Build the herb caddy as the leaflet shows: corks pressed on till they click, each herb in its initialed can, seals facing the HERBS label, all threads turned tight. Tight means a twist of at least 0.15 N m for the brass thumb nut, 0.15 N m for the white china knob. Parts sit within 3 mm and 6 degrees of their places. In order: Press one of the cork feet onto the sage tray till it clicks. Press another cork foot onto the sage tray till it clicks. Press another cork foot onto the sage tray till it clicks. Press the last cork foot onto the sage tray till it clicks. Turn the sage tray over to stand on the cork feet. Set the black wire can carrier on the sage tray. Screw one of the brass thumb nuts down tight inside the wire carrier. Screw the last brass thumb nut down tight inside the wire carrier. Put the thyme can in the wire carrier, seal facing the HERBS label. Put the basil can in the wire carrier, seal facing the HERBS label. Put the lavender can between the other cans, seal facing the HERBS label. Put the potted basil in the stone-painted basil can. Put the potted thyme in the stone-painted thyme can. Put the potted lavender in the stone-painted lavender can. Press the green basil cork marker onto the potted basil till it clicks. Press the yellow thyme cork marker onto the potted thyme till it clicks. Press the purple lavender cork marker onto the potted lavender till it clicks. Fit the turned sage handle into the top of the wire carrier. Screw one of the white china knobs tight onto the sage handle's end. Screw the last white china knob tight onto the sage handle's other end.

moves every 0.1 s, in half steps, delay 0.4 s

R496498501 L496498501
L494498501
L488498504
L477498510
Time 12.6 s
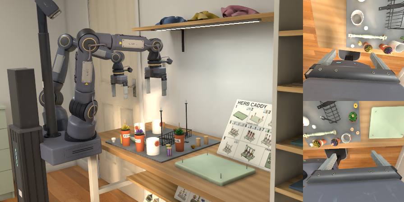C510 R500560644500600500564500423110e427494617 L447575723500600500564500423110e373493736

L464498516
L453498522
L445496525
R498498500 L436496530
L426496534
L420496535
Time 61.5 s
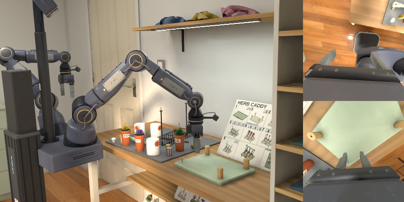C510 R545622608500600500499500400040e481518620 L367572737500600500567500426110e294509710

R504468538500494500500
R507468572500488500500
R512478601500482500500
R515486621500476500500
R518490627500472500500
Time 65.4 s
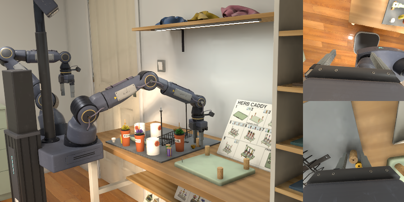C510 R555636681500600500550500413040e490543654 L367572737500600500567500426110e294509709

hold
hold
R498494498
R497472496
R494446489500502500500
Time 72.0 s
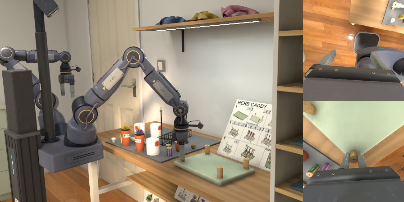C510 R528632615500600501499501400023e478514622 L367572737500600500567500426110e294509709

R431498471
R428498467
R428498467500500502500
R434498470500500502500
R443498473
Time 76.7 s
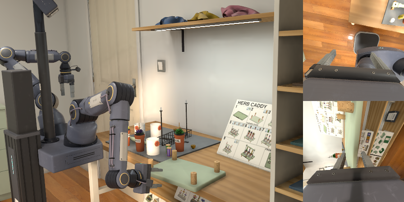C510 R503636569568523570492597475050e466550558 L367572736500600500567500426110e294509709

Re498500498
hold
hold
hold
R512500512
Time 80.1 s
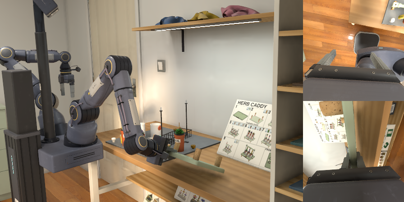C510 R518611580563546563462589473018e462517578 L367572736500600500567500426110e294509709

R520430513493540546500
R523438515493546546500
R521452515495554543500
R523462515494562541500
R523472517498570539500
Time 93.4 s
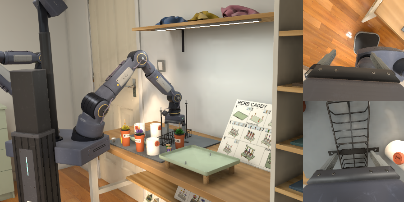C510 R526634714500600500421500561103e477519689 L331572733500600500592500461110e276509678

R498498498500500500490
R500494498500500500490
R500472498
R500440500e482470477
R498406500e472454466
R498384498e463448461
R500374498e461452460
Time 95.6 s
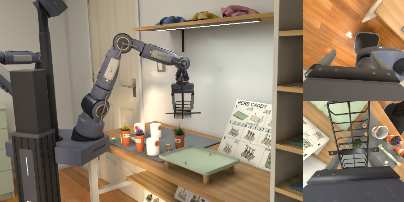C510 R535584660500600501400500505083e462497651 L331572733500600500592500461110e276509678

R521542375498456498500
R518552382498460498500
R514566399500468498500
R511576419500476500500
R507572452498486500500
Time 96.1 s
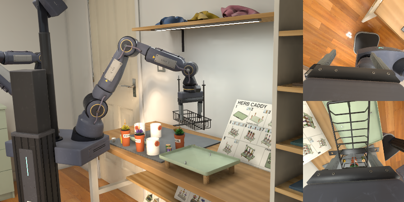C510 R541590626500600501408500460083e472503648 L331572733500600500592500461110e276510678

R503556483
R500530500
hold
hold
hold
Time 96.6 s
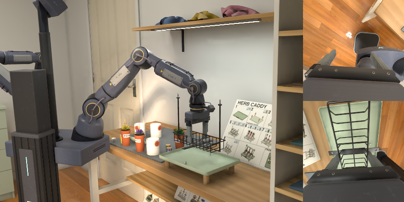C510 R545608601499600500422500437083e487516641 L332572733500600500592500461110e276510678

hold
hold
hold
R498496502
hold
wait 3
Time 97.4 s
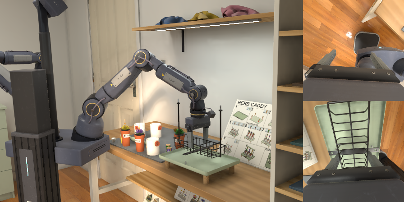C510 R545613601500600500422500437083e488518641 L331572733500600500592500461110e276510678

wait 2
R496508501
R496520501
R496528501
R498530500
R498526502
R498518500
R498514500
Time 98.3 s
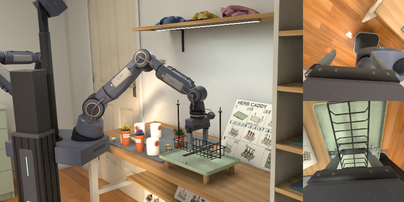C510 R545615601500600500422500437083e489519641 L331572733500600500592500461110e276510678

R498512500
R498510500
R498506498
hold
hold
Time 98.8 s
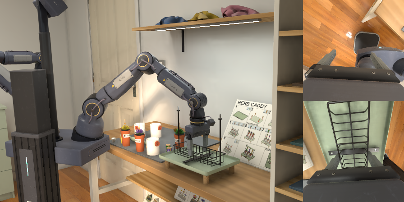C510 R545622602500600500422500437083e491522641 L331572733500600500592500461110e276510678

hold
R498500500500500500514
hold
hold
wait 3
R498486500
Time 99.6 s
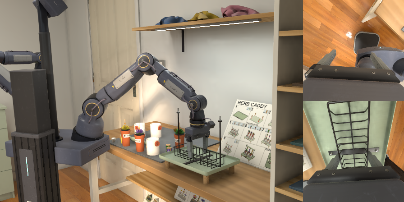C510 R545624601500600500422500437083e492523640 L331572733500600500592500461110e276509678

R498468500
R500446500
R500430500
R498422500
R498424502
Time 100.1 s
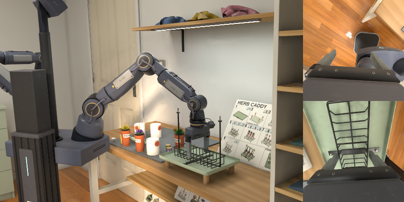C510 R545623601500600500422500437097e491522640 L331572733500600500592500461110e276510678

R498442500
R498470500
hold
hold
hold
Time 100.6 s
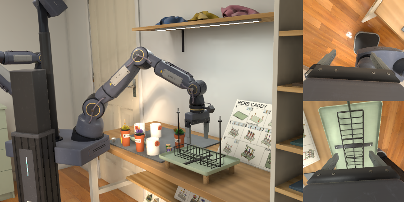C510 R545605602500600500422500437097e485515641 L331572733500600500592500461110e276510678

hold
R498472500500500500460
R498442500500500500460
R498410500500500500460
R499392504500498500500
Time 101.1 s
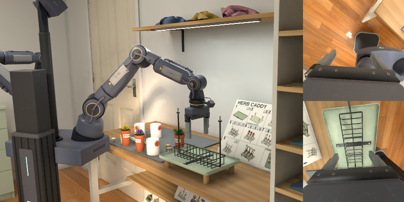C510 R545602602500600500422500437097e484514641 L331572733500600500592500461110e276510678

R496388523500494500460
R494406550500490500468
R491438586500480500500
R488474613500472502500
R486496626500466502500
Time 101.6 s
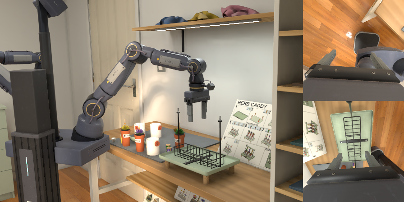C510 R545581602500600500423500436065e479509642 L331572733500600500592500461110e276509678

R486506630500462500500
R486512628502460500500
R486516628502458500500
R488520626500454500500
R487522624500452500500
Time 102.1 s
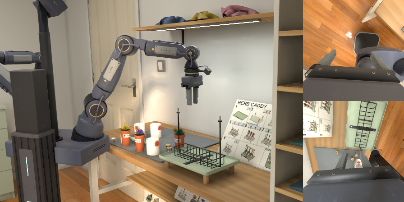C510 R542571630500600499440499420040e468500646 L331572733500600500592500461110e276510678

R486526628500452502500
R486528628502450502500
R487530624502450500500
R487532620500450500500
R487534622500450500500
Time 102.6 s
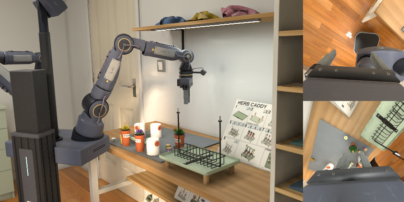C510 R539576664500600499479499402040e464498649 L331572733500600500592500461110e276510678

R487536622502450500500
R487538624502450500500
R489540619502452500500
R489546619502454500500
R488548617502456500500
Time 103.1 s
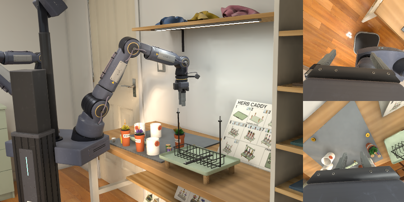C510 R535585698499600499526499403040e470502660 L331572733500600500592500461110e276510678

R486552618502458500500
R487554611502460498500
R489562609502464498500
R490566603500468500500
R490576589500474500500
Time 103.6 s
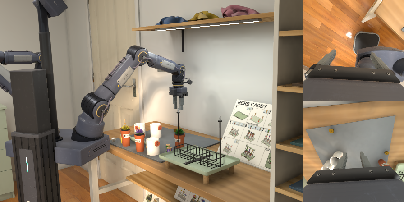C510 R532598731499600500565500424040e478513678 L331572733500600500592500461110e276510678

R491582572502482498500
R496574541502490498500
R499556516502496500500
R500532502
hold
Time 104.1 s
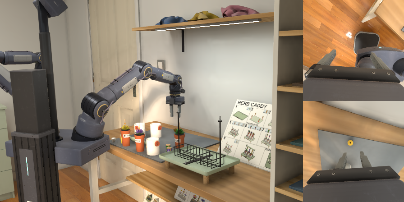C510 R529617759499600499585500447040e482534699 L331572733500600500592500461110e276510678

hold
hold
hold
hold
R499498496
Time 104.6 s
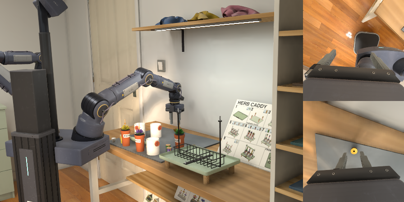C510 R529627763499600500586500449040e483544704 L331572733500600500592500461110e276510678

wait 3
R499518496
R499538496
R499548496
R500542498
R500524498
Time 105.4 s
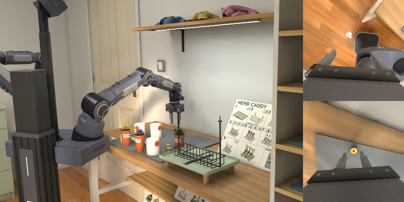C510 R529627763500600500586500449040e483544704 L331572733500600500592500461110e276510678

R498506498
R498498498
hold
R500498500500500498460
hold
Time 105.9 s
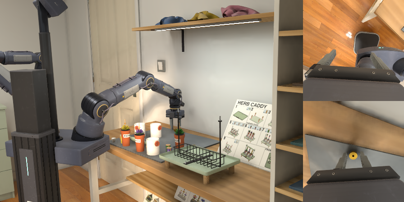C510 R529637762499600500586500449040e484549705 L331572733500600500592500461110e276510678

R498498498
hold
hold
hold
R500494498
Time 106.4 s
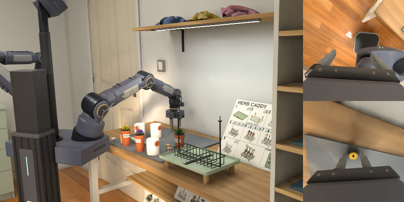C510 R529637762500600500586500449039e484548705 L331572733500600500592500461110e276510678

R499472496
R500448490
R509436456
R517440416
R521450391500500502500e515426419
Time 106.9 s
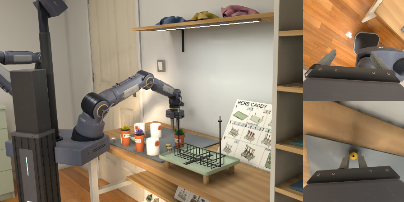C510 R529637762500600500586500449025e484548705 L331572733500600500592500461110e276510678

R522462381
R525468375
R525472375
R525476375
R525478375
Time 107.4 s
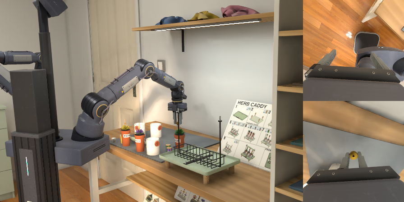C510 R533622744500600500586500449025e485532692 L331572733500600500592500461110e276510678

R524480373
R525482377
R525482375
R525484375
R525486375
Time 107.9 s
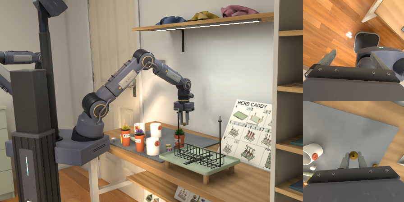C510 R540616710500600500586500449025e486518671 L331572733500600500592500461110e276510678

R524488373
R525488375
R524490373
R526492372
R525494377
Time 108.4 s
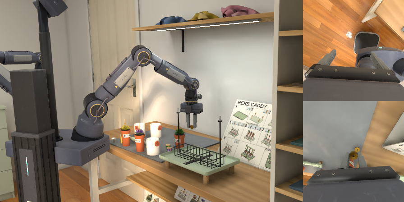C510 R547612676500600500586500449025e484513655 L331572733500600500592500461110e276509678

R523494377
R525496375
R524502381
R520508394
R514520423
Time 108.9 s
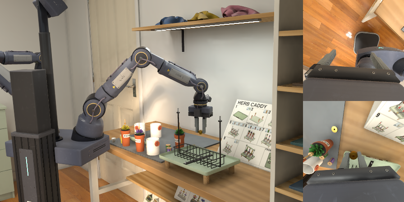C510 R555610641500600500586501449025e485514644 L331572733500600500592500461110e276510678

R508526458
R501518484
R499506496
hold
hold
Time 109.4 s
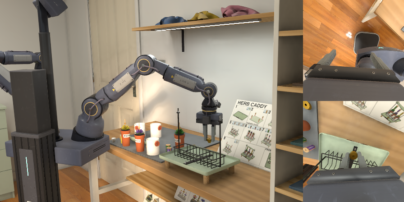C510 R560613614499600501586501449025e490523634 L331572733500600500592500461110e276510678

hold
hold
hold
R498498502
hold
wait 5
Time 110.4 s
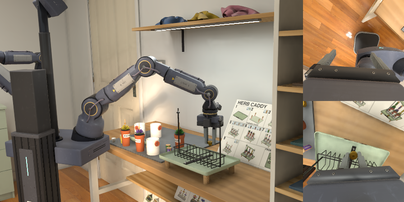C510 R561615614500600500586500449025e492525633 L331572733500600500592500461110e276510678

R496508501
R496518499
R498524498
R498526498
R498524500
R498522500
R500516500
R498514500
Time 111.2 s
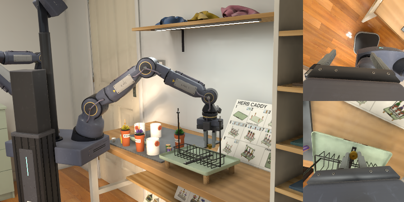C510 R560619613500600500586500449025e492526632 L331572733500600500592500461110e276510678

R498512500
R498510500
hold
hold
hold
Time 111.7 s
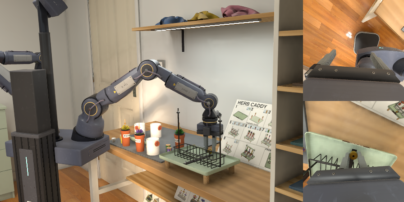C510 R560625613500600500586500449025e494529632 L331572733500600500592500461110e276510678

R498504500500532500500
R498504502500568500500
R498504502500594500500
R498504502500610500500
R498504502500618500500
R498504502500618500500
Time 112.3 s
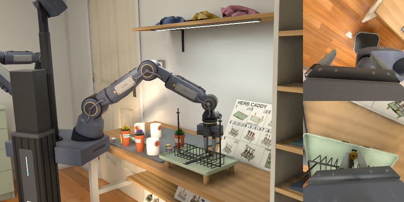C510 R560625613500600500581500442025e494529632 L331572733500600500592500461110e276509678

R498504502500620500500
R498504502500620500500
R498504502500620500500
R498504502500618500500
R500504502500618500500
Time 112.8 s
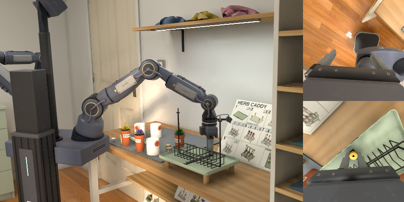C510 R560626613500600500495500400025e496530638 L331572733500600500592500461110e276510678

R500504502500618500500
R500504502500620500500
R500504502500620500500
R500504502500618500500
R500504500500622500500
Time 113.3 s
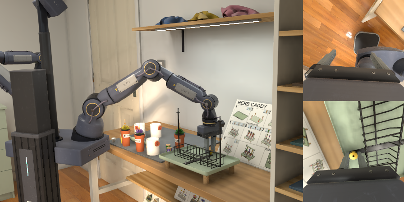C510 R560626613500600500409500459025e498531644 L331572733500600500592500461110e276510678

R500504500500620500500
R500504500500618500500
R500504500500620500500
R500504500500616500500
R498504500500602500500
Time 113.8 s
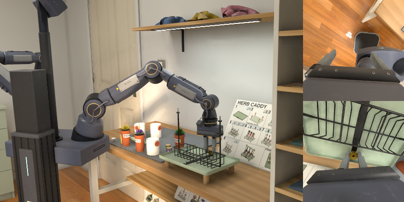C510 R561626613500600500423500564025e499534649 L331572733500600500592500461110e276510678

R498504500500582500500
R498504500500548500500
R498504500500518500500
hold
hold
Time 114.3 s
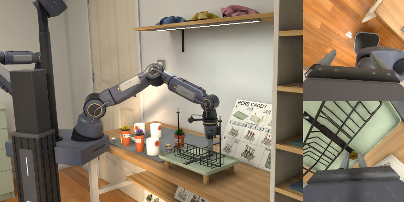C510 R561626613500600500517500598025e501537654 L331572733500600500592500461110e276510678

R498504500500502500510
R498504500500502500508
R498504500500500500500
hold
R500498500500486500500
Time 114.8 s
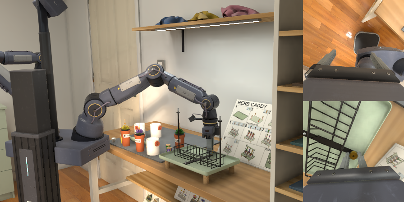C510 R561626613500600500538500593025e501538655 L331572733500600500592500461110e276510678

R500496500500464500500
R498496500500434500500
R498496500500404498500
R498496500500390498500
R498496500500386500500
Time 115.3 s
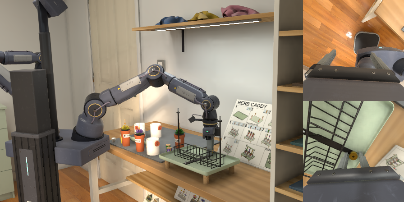C510 R561627613500600500531500595033e501538655 L331572733500600500592500461110e276510678

R498498500500384500500
R498498498500382500500
R498496500500384500500
R498496500500382500500
R498496500500382500500
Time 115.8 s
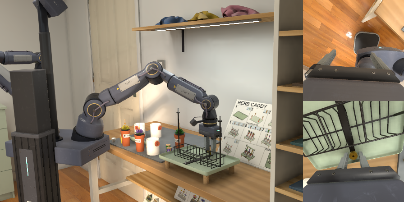C510 R561626614500600500441501581033e500535651 L331572733500600500592500461110e276509678

R498498498500384500500
R498498500500384500500
R498498500500380500500
R498498500500382500500
R498498500500384500500
